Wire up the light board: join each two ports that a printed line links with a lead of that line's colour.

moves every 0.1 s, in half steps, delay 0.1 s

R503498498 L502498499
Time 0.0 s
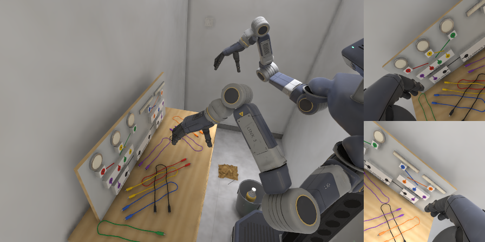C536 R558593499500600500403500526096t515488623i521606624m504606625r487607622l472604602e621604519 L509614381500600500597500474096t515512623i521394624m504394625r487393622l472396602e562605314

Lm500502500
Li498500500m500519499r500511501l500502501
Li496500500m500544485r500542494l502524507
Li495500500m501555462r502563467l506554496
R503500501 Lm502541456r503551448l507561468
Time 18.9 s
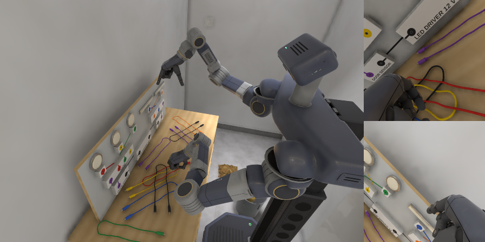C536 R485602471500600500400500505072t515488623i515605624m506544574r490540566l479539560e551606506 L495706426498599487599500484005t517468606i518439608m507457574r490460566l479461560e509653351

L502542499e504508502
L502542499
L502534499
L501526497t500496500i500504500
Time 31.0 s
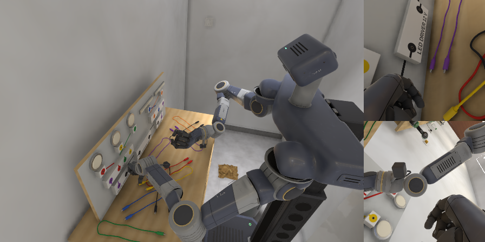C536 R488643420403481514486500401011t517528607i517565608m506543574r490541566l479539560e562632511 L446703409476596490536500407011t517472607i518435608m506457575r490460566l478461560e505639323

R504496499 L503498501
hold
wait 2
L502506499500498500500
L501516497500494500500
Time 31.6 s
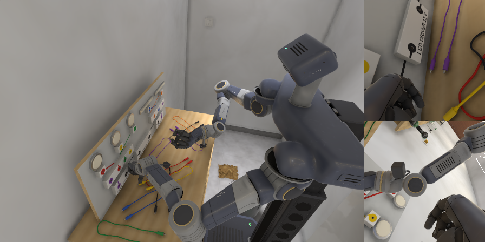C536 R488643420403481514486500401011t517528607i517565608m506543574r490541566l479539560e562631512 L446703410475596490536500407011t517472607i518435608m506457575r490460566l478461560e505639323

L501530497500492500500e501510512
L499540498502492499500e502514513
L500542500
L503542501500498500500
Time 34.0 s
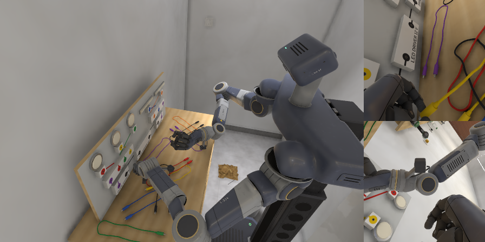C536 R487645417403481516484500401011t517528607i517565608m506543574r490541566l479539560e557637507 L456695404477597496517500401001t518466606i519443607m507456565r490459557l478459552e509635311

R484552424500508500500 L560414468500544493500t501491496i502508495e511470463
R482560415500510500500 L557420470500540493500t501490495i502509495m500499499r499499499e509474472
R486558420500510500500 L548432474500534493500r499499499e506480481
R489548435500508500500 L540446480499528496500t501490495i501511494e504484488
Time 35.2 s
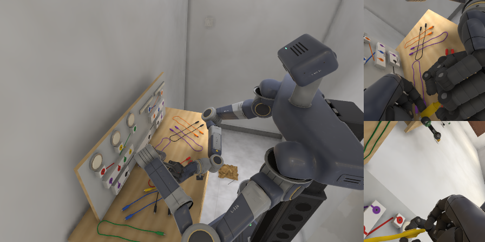C536 R481664392405481526473500404011t517528607i517565608m506543574r490541566l479539560e544657479 L474670395484599505473500404002t518466607i519444608m507455563r490457555l478458550e511628302

R504498502
R502500503
R502500503
hold
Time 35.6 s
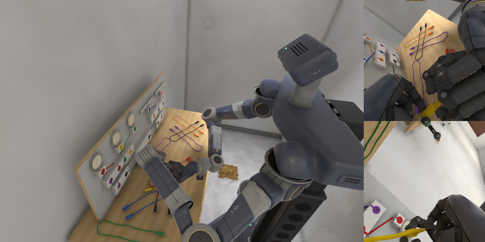C536 R481664392405481526474500404011t517528607i517565608m506543574r490541566l479539560e544657480 L474670394484599505473500404002t518466607i519444608m507455563r490457555l478458550e511628302

hold
R498502501499500503500
R492506503501500504500
R487510502501500504500
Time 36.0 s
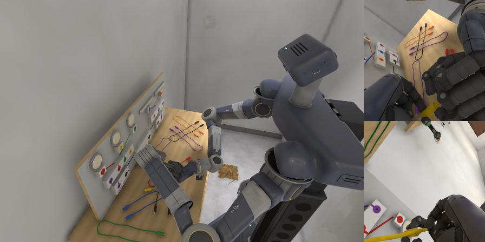C536 R480664392406479526473500404011t517528607i517565608m506543574r490541566l479539560e544657480 L474670394484599505473500404002t518466607i519444608m507455563r490457555l478458550e511628302

R485512503502500506500t500504500i500496500
R488510504t500505500i500495500
R492506503501500504500
R497502502t500503500i500495500
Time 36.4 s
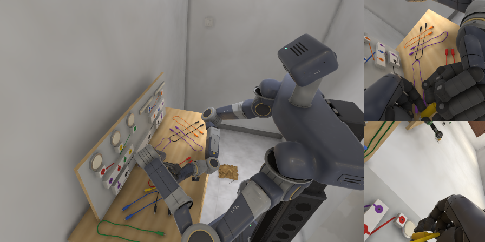C536 R477667393407475526473500404005t517532607i518561608m506543574r490541566l479539560e543657479 L474670394484599505473500404002t518466607i519444608m507455563r490457555l478458550e511628302

R500502500i500495500
Rt500496500i500495500
Ri501495500
R501498502t501503498i501496498r500500499l500500499
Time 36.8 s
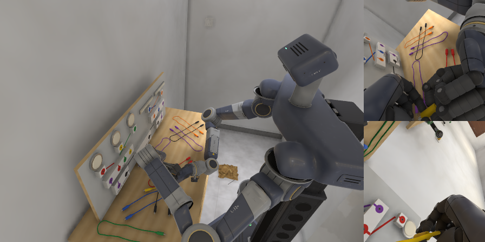C536 R477667393407475526473500404005t517530607i518557608m506543574r490541566l479539560e543657479 L474670394484599505473500404002t518466607i519444608m507455563r490457555l478458550e511628302

Rt501510496i501493495m500500497r500500497l500500498
Rt502514494i502491493l500500497
Rt501511495m500500497r500500497
Rt501511495i502488493m500500497r500500497l501500497
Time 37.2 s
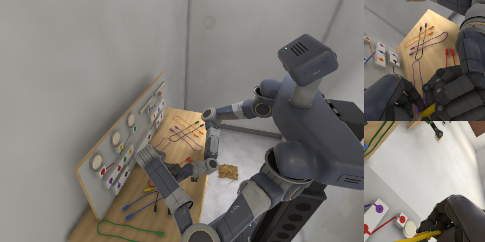C536 R476667393407475526473500404001t518534606i519556608m506543571r490540563l479539557e543657479 L474670395484599505473500404002t518466607i519443608m507455563r490457555l478458550e511628302

Rm500500497r500500497
Rm500500497r500500497l501501498
Rm500500497r500500497l500500498
hold
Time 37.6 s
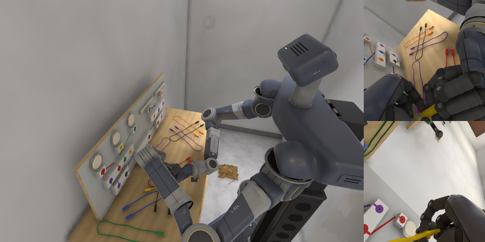C536 R477667393407475526473500404000t517534606i524556608m506544567r490540559l479539554e543657479 L474670395484599505473500404002t517466607i519443608m507455563r490457555l478458550e511628303

Rm500500497r500501497l500500498
hold
Lt500497499i500503499
Rt503511495m500501498r499501499l500501499 Lt501500500i500501500
L500498500t500502500i500499500
Lt500503500i500497500
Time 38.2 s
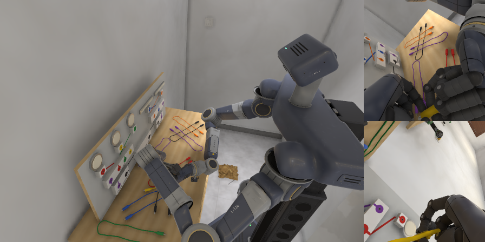C536 R477667393407475526473500404000t517535606i524556608m506544563r490541557l479540552e543657479 L474670395484599505473500404003t517467607i518443608m507455563r490457555l478458550e511627303

Ri498488491r500502499l500501499 L501494502t500504500i500496500
L501488502t500507500i499491500m500501503r500501502l500501501
L498478504i499490499m500500506r500502506l500501503
Rt502511494i502489493 L495470503i499493499m500500506r500501504l501502506
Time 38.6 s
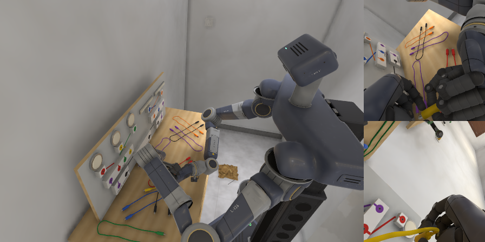C536 R476667393407475526473500404001t519534606i518556608m506545563r490543556l478541551e543657479 L473668394484599505473500404012t517473607i518436608m507456565r490458557l478459551e511626303

R502500503502498499500 L495470503t500498500i500501500m500500506r500503504
R498502508505498497500 L495476503m500501505r500501505l501500502
R492504520513500494500 L491482501500496500500m500501504l500500502
R486506529519500489500 L487486499500490500500t500499499
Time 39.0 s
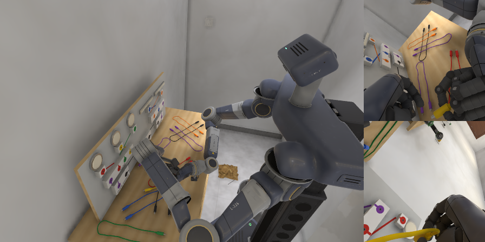C536 R476667394406476524474503403001t520534606i519556608m506545563r490543556l478541551e543655481 L472663395484599505473500404012t517472607i518434608m507456572r490460563l478460556e510624304

R481508540527498483500e493452539 L482488498500482500500r500500502e499484498
R477512550535498480500t500513494i503487493e490434546 L475490495500472500500m500500501l501500502e499482496
R472516558541498479500e486420544 L470498492500464500500r500500501e503486493
R469518563543500478500e482408534 L466508490501456497500e502490492
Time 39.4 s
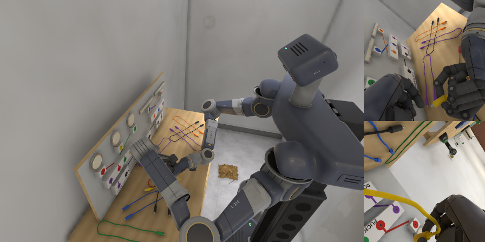C536 R471670403403483519477528407001t519534606i518556608m506545563r490543556l478541551e541642490 L466661394484599502490500401011t517472606i518435608m507457574r490460566l479461558e510621303

R466518563543500478500 L464516486501452497500e504492492
R462516558541502479500 L464518486500452500500e504490492
R459512553536502482500 L470518489500456500500e501486497
R458508544527502486500 L476514490502464499500
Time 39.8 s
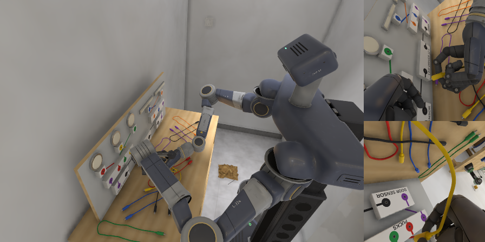C536 R462675416401493515484559421001t519534607i518556609m506545563r490543556l478541551e537622492 L458664391486599497525500403011t517472606i518435608m507457574r490460566l479460559e511618301

R459506536520504491500 L483510493500474500500
R464504525511502495500 L489506495500482500500
R470502516505500497500 L496502498500490500500
R480500509 L500500500
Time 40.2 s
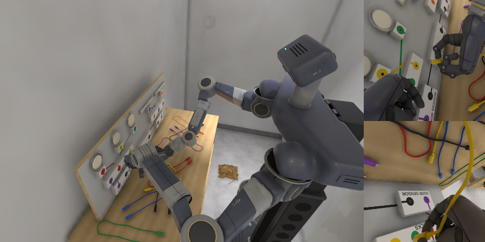C536 R454676422401496515486569429001t519534607i518556609m506545563r490543556l478541551e535615490 L455666390487599495541500409011t517472606i518435608m507457574r490460566l479460559e511617301

R491498504
hold
hold
hold
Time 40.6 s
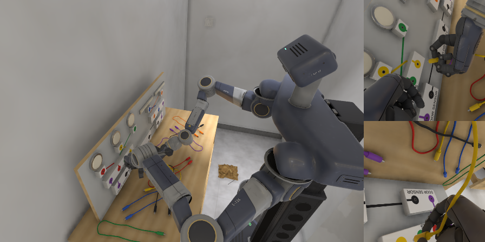C536 R451676424401497515487570430001t519534607i518556609m506545563r490543556l478541551e534615490 L454667389487599494542500409011t517472606i518435608m507457574r490460566l479460559e511617302

R496500498501502497500t501519488i504482487
R489500498501504497500t502523485i505479484
R481498504
R476498507
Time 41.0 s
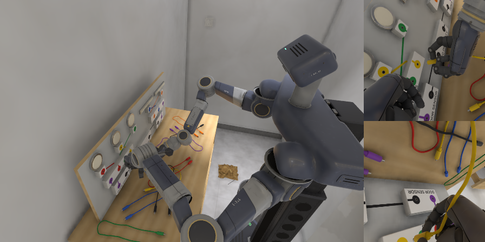C536 R449677424401498517487570430001t519534607i519556609m506545563r490543556l478541551e533614488 L454667389487599494542500409011t517472606i518435608m507457574r490460566l479460559e511617302

R474498508
R476498507
R481498508
R486498505
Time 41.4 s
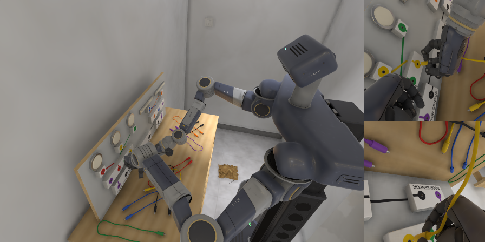C536 R442676425401498517487570430001t519534607i518556609m506545563r490543556l478541551e532614487 L454667389487599494542500409011t517472606i518435608m507457574r490460566l479460559e511617302

R488498504
R489498505
R489498505
R487498509
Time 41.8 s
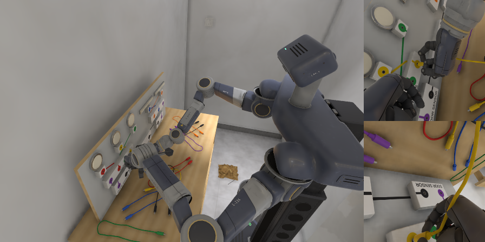C536 R440676426401498517487570430001t519534606i518556609m506545563r490543556l478541551e532614486 L455666389487599494542500409011t517472606i518435608m507457574r490460566l479460559e511617302

R481498511
R479498512
R476496514
R478496513
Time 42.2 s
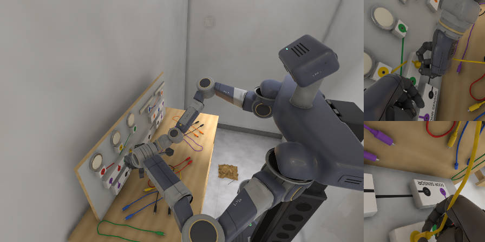C536 R438676427401499516487570430001t518534606i519556608m506545563r490543556l478541551e532614486 L455666389487599494542500409011t517472606i518435608m507457574r490460566l479460559e511617302

hold
R479496512
hold
hold
R489498508
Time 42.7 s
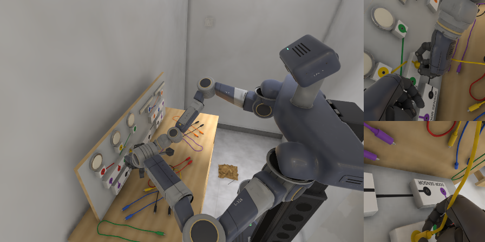C536 R438676427401499516488570430001t518534606i519557608m506545563r490543556l478541551e531614486 L455666389487599494542500409011t517472606i518435608m507457574r490460566l479460559e510617302

R498498504
R503498501
R508498497
R508498497500500500500
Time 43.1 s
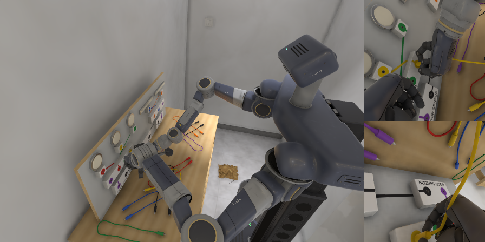C536 R438676427401498517487570430001t518534606i518556609m506545563r490543556l478541551e532614486 L454667390487599494542500409011t517472606i518435608m507457574r490460566l479460559e510617302

hold
hold
Rt501513494i502488493
R509500499t500500499i500499500
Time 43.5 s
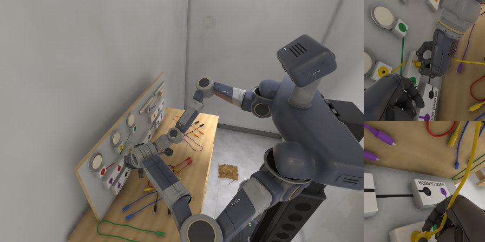C536 R438676427401499517487570430001t518534607i519556609m506545563r490543556l478541551e532614486 L454667390487599494542500409011t517472606i518435608m507457574r490460566l479460559e511617301

R509500499t500498500i499501500
R509500499t501496500i496503500
R515498497t501496500i499504499e498494497
R523498494t500493500i499510498m500499503r500499502l500499501
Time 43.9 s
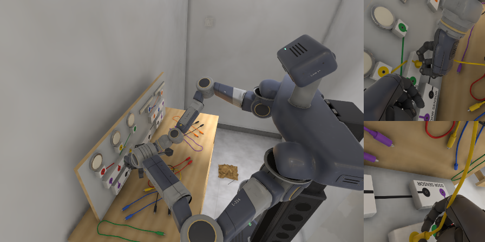C536 R440677426401499517487570430005t518532607i519558610m506545563r490543556l478541551e532614486 L454667389487599494542500409011t517472606i518435608m507457574r490460566l479460559e511617301

R534498486t498487500i497516498m500499506r500496504l501498505
R548502481t497486501i497516499m500500507r500499505l500499504 L503502501
R561504472t498491500m500500506r500499503l500499503 L503508505500502500500
R574504466498500501500t500504500i500495500m500500506r500500507l501499505 L508520511500506500500
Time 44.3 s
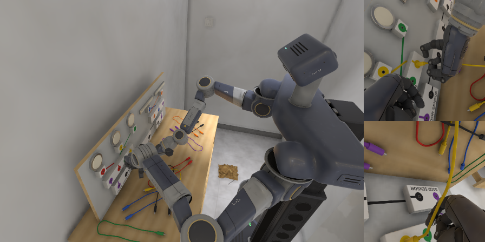C536 R446677423401499517487570430024t517520607i517573608m506544568r490541559l478540554e532613487 L454667389487599494542500409011t517472606i518435608m507457574r490460566l479460559e511617302

R578498465492500503500t501507499i501490500l501499505e507524510 L512540521500510500500
R575492472485500506500t501507500i500497500e512534514 L515558529500514500500
R571484483475500510500t501506498i501497498m500500499r499500500l500501500e527548532 L519576538500518500500
R568474492466500514500t500499500i500497500m500500501r500499500l500501500e542562544 L523590540498520501500
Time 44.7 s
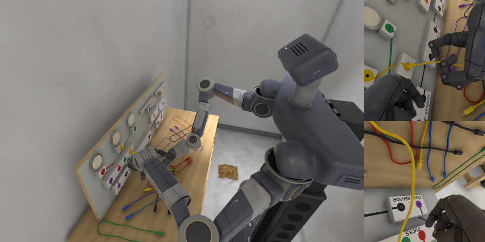C536 R462677416401498517486566426018t517523607i517569608m506544574r490540566l479539559e534618489 L456675393487599495536500407011t517472606i518435608m507457574r490460566l479460559e510622304

R562466501458500520500t500499500m500500501e560576551 L521592537498516501500
R557460509453500523500t500501500m500500501r500500501l500500501e573582549 L515586529501512502500
R557458512453502523500t500504500i500499500e576580540 L511570516501510502500
R553460510456502524500t500503499i500497499e572572526 L508554509
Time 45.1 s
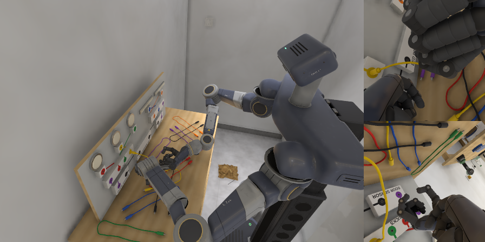C536 R477668417402490519478534408015t517525606i517566608m506543574r490540566l478539560e550637501 L460697402486599497523500403011t517472606i518435608m507457574r490460566l479460559e509635311

R545466508462502522500t501509497i502490496m500500498r500500498l501500498e558558513 L504536502
R536474507468502517500t500501500i500500501m499500500r500500499l501500500 L502522499
R525482505479502512500t500500501i499503501m500500501 L502510499500500500500
R516488501487502509500i499505502m500500501r500500501
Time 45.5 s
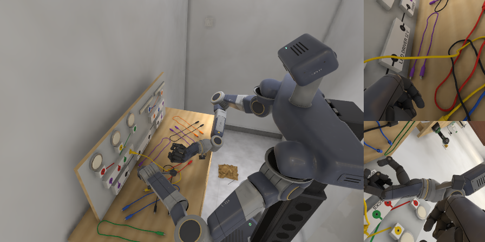C536 R486661419405483525474505404007t517530605i518562607m506543574r490540565l479539559e560647504 L460704402486599497522500402011t517472606i518435608m507457574r490460566l479460559e509638312

R510494500
hold
hold
hold
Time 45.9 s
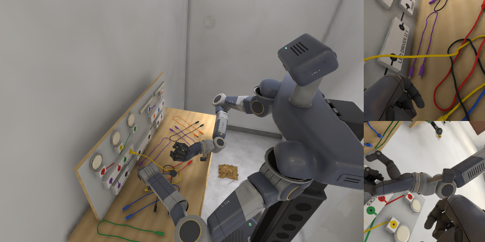C536 R487660419405481526473500404010t517529606i518565608m506543574r490540566l479539560e561648504 L460704402486599497522500402011t517472606i518435608m507457574r490460566l479460559e509638312

hold
hold
R499500498
hold
R502500499
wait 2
L496502498500498500500
